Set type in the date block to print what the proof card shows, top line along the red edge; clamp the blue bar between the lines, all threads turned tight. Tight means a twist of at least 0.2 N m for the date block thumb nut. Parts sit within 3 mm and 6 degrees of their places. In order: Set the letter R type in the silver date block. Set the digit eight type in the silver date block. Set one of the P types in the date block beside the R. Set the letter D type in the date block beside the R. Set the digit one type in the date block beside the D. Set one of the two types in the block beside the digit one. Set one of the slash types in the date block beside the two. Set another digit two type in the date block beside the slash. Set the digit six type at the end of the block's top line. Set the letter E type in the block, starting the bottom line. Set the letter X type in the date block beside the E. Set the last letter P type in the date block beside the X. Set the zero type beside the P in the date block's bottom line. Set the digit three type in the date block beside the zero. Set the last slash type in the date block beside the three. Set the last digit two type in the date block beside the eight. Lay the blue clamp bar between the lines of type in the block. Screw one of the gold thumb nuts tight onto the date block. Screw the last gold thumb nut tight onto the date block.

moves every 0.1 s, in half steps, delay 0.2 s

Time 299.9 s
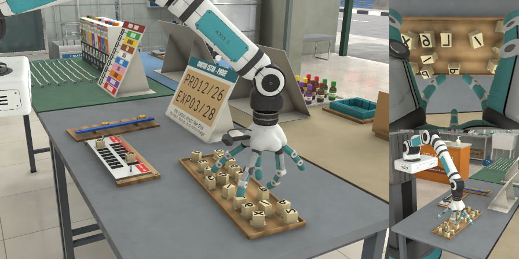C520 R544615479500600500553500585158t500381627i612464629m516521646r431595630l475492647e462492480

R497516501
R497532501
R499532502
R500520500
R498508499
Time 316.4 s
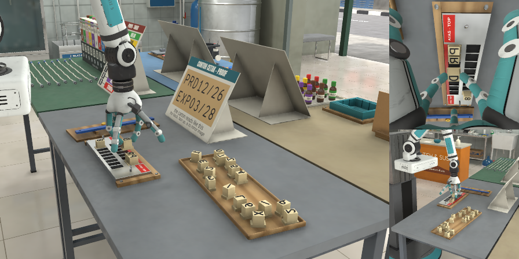C520 R453611537502600499410502544154t500381627i612464629m512516648r431595630l479493649e423454515

R498512499501502503500
R499526497
R499528497501502503500
R499524497
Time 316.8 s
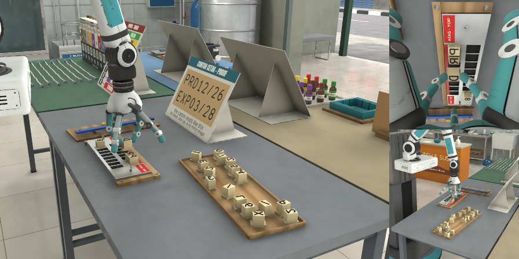C520 R453613537501600499411501545154t500381627i612464629m512516648r431595630l479493649e425456516

R499518497
R498512499
R498510499
R499508497
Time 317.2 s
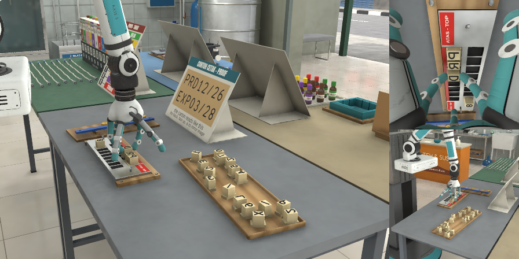C520 R453619537500600499411500545154t500381627i612464629m512516648r431595630l479493649e428459518

R499504497
hold
hold
Rm501502500l498499500
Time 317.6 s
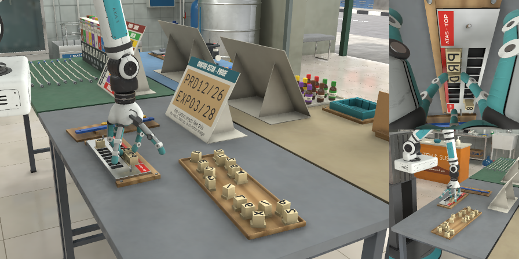C520 R453620537500600499411500545155t500381627i612464629m513516649r431595630l480494648e429460519

hold
Rl498499500
Rm502502500l498499500
Rl498499500
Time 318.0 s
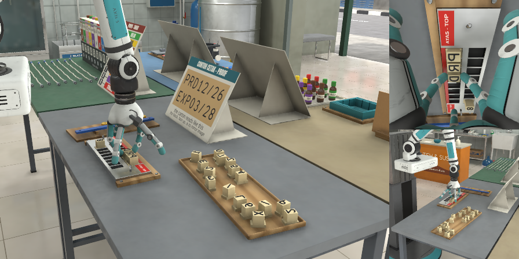C520 R453620537500600499411501545156t500381627i612464629m513518648r431595630l479493648e429460519

Rm501502500l498499500
Rm501502500l498500500
Rm501502500l498500500
Rm501502500l498500500
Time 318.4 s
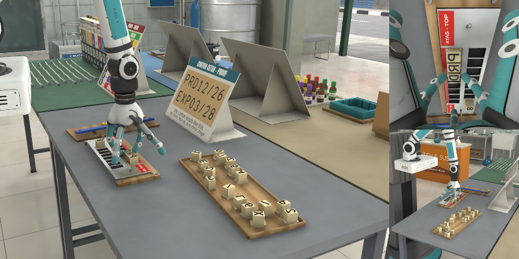C520 R453620537500600499411501545158t500381627i612464629m516521648r431595630l475492648e429460519

Rm501502500l498499500
Rm501502500l498499500
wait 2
R498486499m500500499l500500499
R501472498m500500499
R518464498500506500500
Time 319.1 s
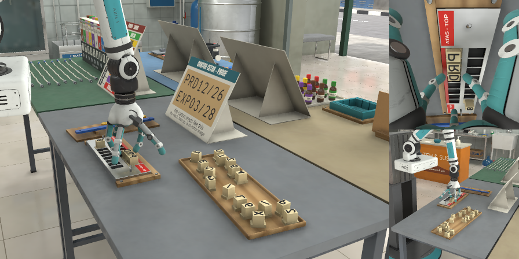C520 R453619537500600499411501545158t500381627i612464629m516522648r431595630l474491648e428460518

R541464497500516500500m499499499l501500499
R574472497500528500500
R602482497500540500500
R614492496500548500500
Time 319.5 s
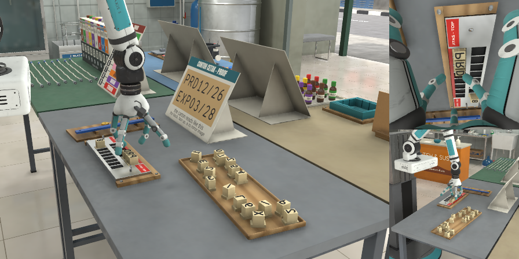C520 R462612537500600499417501555158t500381627i612464629m516522647r431595630l475492647e428457514

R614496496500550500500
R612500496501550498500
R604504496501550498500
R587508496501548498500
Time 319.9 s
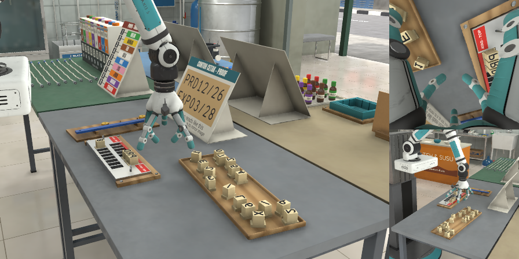C520 R487612537499600500443500582158t500381627i612464629m516521647r431595630l475492647e438464511

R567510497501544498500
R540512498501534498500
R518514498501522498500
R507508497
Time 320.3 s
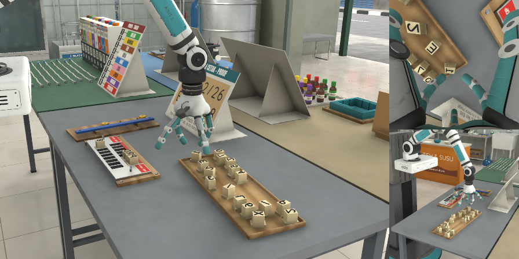C520 R503614537499600500472500596158t500381627i612464629m516521647r431595630l475492647e445472510

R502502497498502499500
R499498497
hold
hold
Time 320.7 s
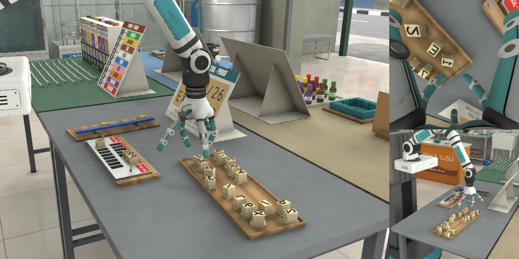C520 R504616537500600500476500597158t500381627i612464629m516521647r431595630l475492647e446473511

R502496482501510498500
R503496468501522498500
R503498463502526501500
R501500470502524501500
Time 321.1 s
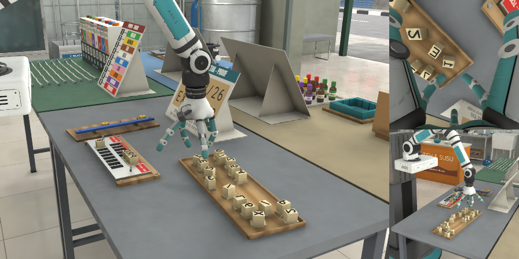C520 R504615533500600500487500599158t500381627i612464629m516521647r431595630l475492647e446472509

R501500481500514500500
hold
hold
hold
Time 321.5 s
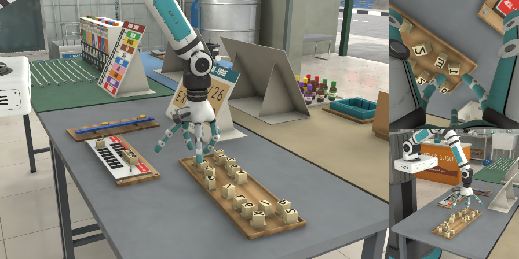C520 R505616530500600500495500600158t500381627i612464629m516521647r431595630l475492647e447472507

hold
R498514499500502500500
R497530501
R497530501
R497520498
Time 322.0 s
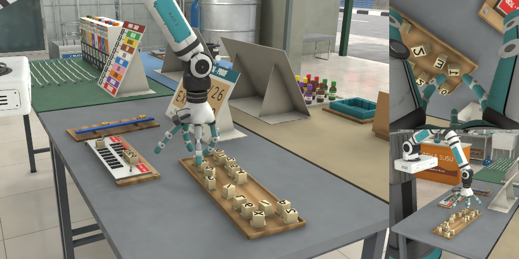C520 R505619530500600500496500600158t500381627i612464629m516521647r431595630l475492647e448474508

R497508498
hold
hold
R499500497m499498500l502501500
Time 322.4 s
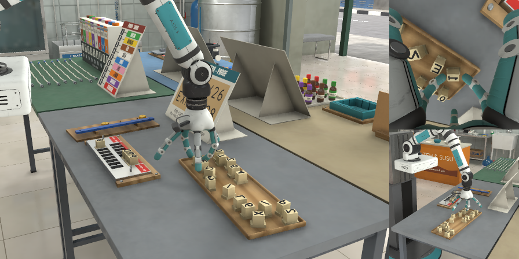C520 R504622530500600500496500600158t500381627i612464629m516521647r431595630l475492647e449476508

hold
Rm498498500
Rm498498500l502501500
Rl502501500
Rm499498500l502501500
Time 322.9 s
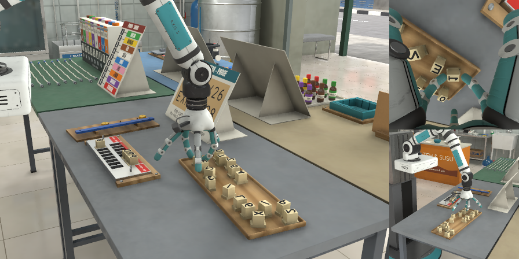C520 R504622530500600500496500600157t500381627i612464629m513519647r431595630l478493647e449476508

Rm499498500l502501500
Rm499498500l502501500
Rm498498500l502501500
Rl502501500
Rm498498500l502501500
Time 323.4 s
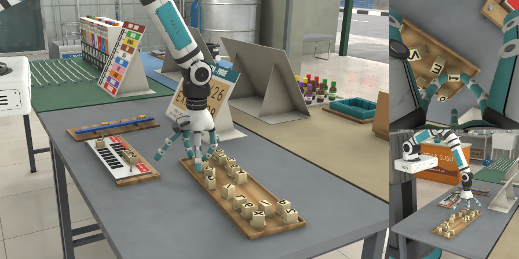C520 R504622530500600500496500600155t500381627i612464629m512517647r431595630l479493647e449476508

hold
Rl503500500
Rm498498500
R498496499
R498484499l502501500
R499470497
R499454497
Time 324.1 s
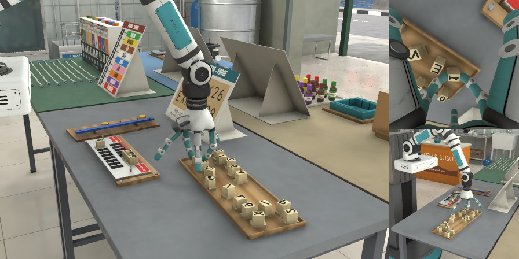C520 R504622530500600500496500600155t500381627i612464629m512516648r431595630l480493648e449475508

R494444498500504500500
R477450506500518500500
R453464512500534500500
R432478519500556500500
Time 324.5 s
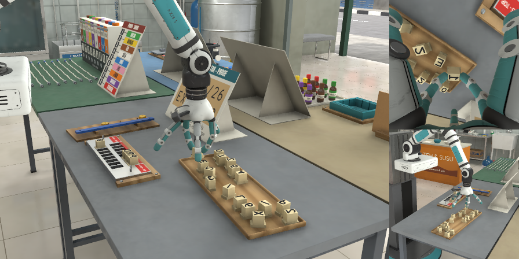C520 R503612530500600500499500600155t500381627i612464629m512516648r431595630l480493649e443468507

R414486524499576502500
R407492526499584502500
R408496525499588502500
R409498523501588503500
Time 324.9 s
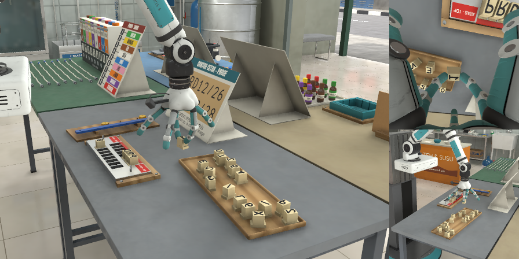C520 R485607536500600499551501586155t500381627i612464629m512516648r431595630l480493649e434460510

R409498523502588501500
R412498522500588500500
R415502522501590503500
R423506520501590503500
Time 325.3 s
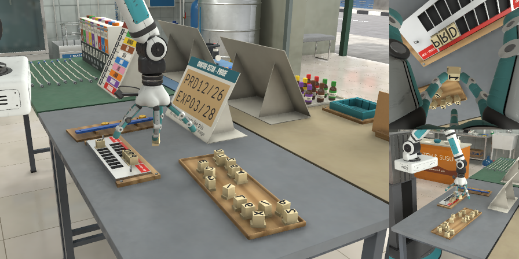C520 R468607541500600499590501543155t500381627i612464629m512516648r431595630l480493649e426455513

R435508517501588503500
R449510511502580501500
R469512506502558501500
R484512502502534501500
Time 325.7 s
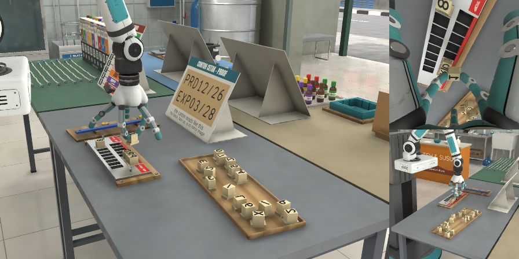C520 R452609545498600500597502478155t500381627i612464629m512516648r431595630l480493649e421454517

R493506500502516501500
R497500498
hold
hold
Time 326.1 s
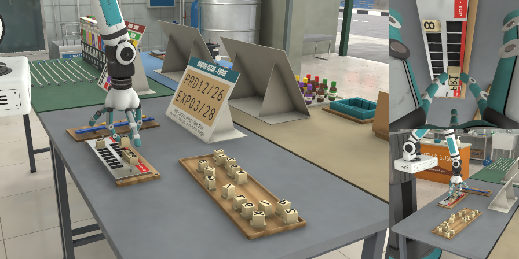C520 R449611546498600501590502456155t500381627i612464629m512516648r431595630l480493649e421455518

hold
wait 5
R498512499500498500500
R497526498499496497500
R497530498
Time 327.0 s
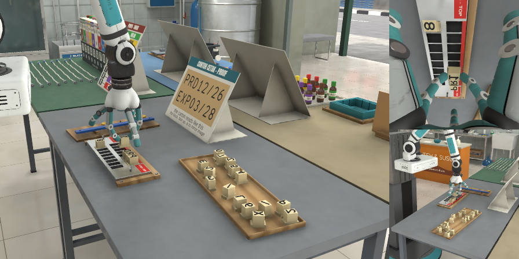C520 R449612546498600501590502456155t500381627i612464629m512516648r431595630l480493649e422456519

R498524499
R499518497
R499512497
R499510497
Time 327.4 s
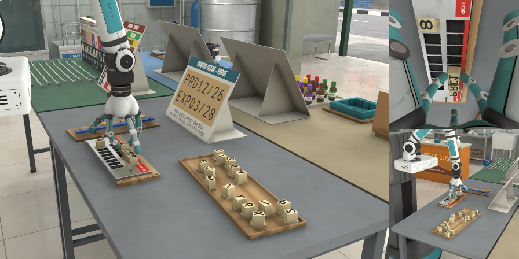C520 R449618546499600501591501458155t500381627i612464629m512516648r431595630l480493649e425460522

R500508500
hold
hold
R498498496
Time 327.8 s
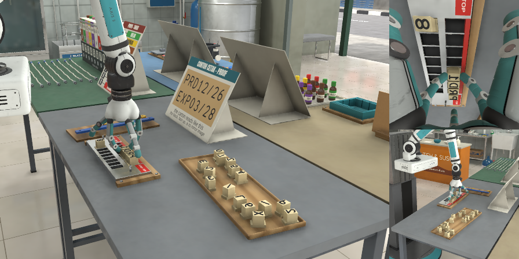C520 R449620546499600501591501458155t500381627i612464629m512516648r431595630l480493649e426461523

hold
hold
hold
Rm501502500l498499500
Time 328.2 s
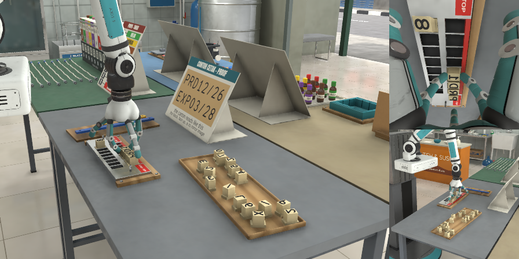C520 R449620546499600501591501458155t500381627i612464629m512516648r431595630l480493649e426461523

hold
Rl498499500
Rm502502500l498500500
Rl497500500
Rm502502500
Rm501502500
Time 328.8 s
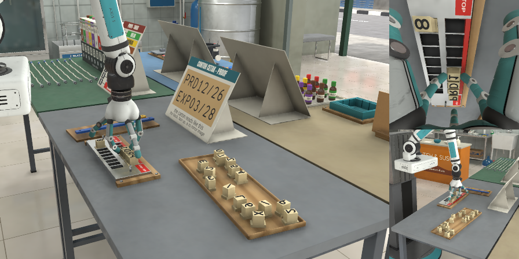C520 R449620546499600501591501458157t500381627i612464629m514519648r431595630l477492649e426461523

Rm501502500l498499500
Rm501502500l498499500
Rm501502500l498499500
Rm501502500l498500500
Rm502502500
R499496497l499500499
R499484497m501501499l500500499
R503470495m500500499
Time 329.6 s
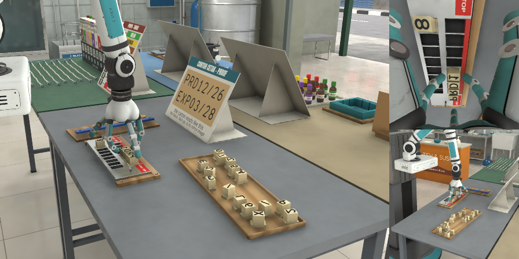C520 R449620546499600501591501458158t500381627i612464629m517523648r431595630l473491648e426461523

R520462482m499499499l501500499
R540464462m499499499
R567474441500502500500m499499499l501500499
R585484425500504500500
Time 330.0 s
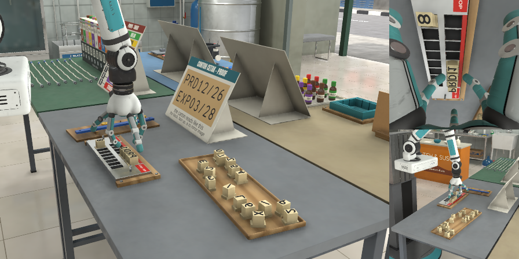C520 R453613542499600501591501458158t500381627i612464629m516522647r431595630l474492647e424456517

R595492417500506500500
R596498415500506500500
R595498417498506499500
R595498417498508499500
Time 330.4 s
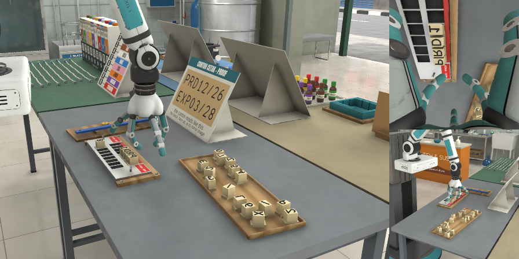C520 R474611525498600502589502454158t500381627i612464629m516521647r431595630l475492647e433457505

R596498415498508499500
R596500415498508499500
R596500415498508499500
R596500415498508499500
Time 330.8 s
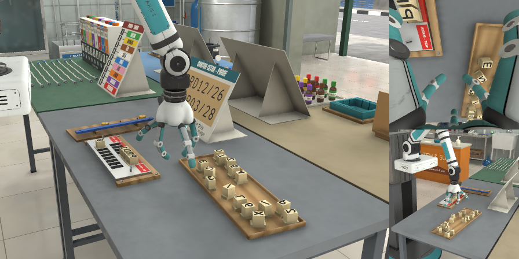C520 R495611508498600502586502449158t500381627i612464629m516521647r431595630l475492647e442463495

R595498417498508496500
R595498417498508496500
R595498417498508499500
R595500417498508499500
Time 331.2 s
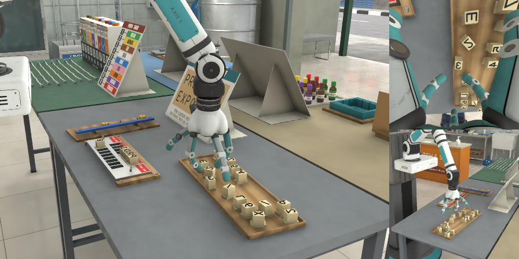C520 R516611489499600501583501444158t500381627i612464629m516521647r431595630l475492647e451471485

R595500417498508499500
R594498419499508497500
R593500420499508497500
R588502424498506499500
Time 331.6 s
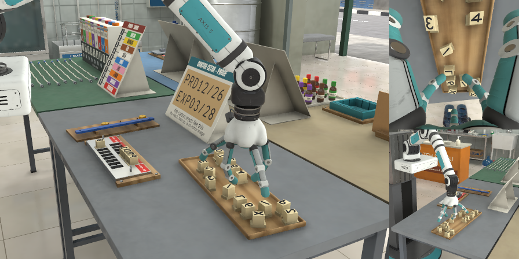C520 R540611469499600501579501438158t500381627i612464629m516521647r431595630l475492647e459484476

R574508434498504499500
R559512448499504497500
R536514469
R517514485499502497500
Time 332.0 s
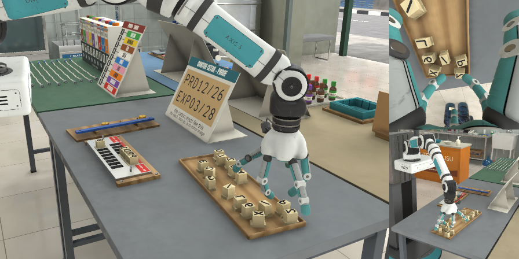C520 R554614457499600501577501436158t500381627i612464629m516521647r431595630l475492647e465503469

R506506495
hold
hold
hold
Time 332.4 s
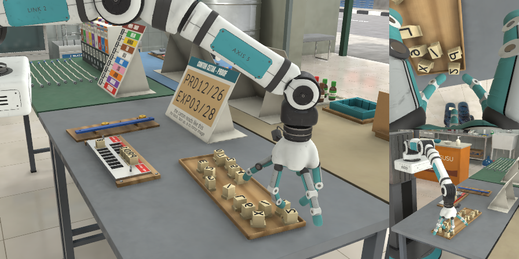C520 R557616455500600500576500435158t500381627i612464629m516521647r431595630l475492647e466508468

hold
hold
hold
R498498503
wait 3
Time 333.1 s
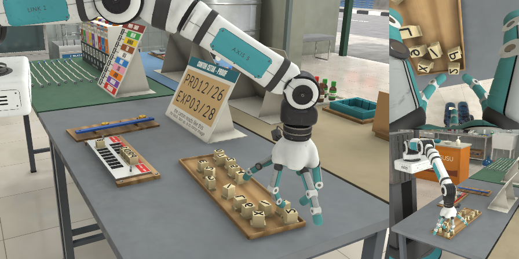C520 R557616455500600500576500435158t500381627i612464629m516521647r431595630l475492647e466508468

R497514501
R497530501500502500500
R496530502
R497520501
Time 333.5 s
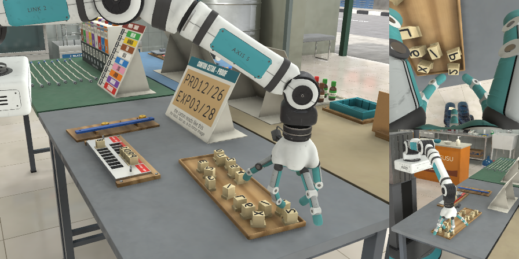C520 R557618455500600500576500435158t500381627i612464629m516521647r431595630l475492647e466511468

R497508501
hold
hold
hold
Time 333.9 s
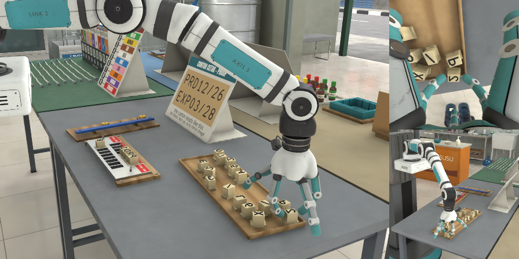C520 R557622455500600500576500435158t500381627i612464629m516521647r431595630l475492647e467513468

Rm499498500l502501500
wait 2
Rm498498500l502501500
Rl502501500
Rm498498500l502501500
Rl502501500
Rm499498500l502501500
Rm499498500l502501500
Rm499498500l502500500
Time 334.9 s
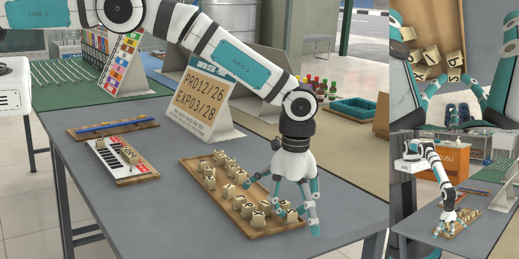C520 R557622455500600500576500435156t500381627i612464629m513517647r431595630l479493647e467513468

Rl502500500
Rm498498500l503500500
hold
hold
R497496501l502501500
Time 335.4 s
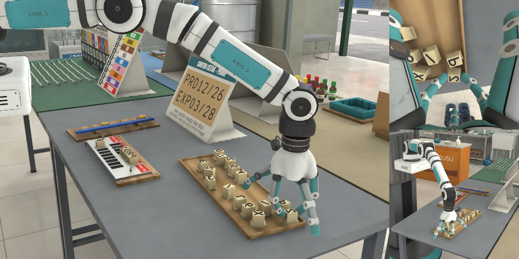C520 R557622455500600500576500435155t500381627i612464629m512516647r431595630l480493647e467513468

R497482501l502502500
R497466501
R497448501
R491440506
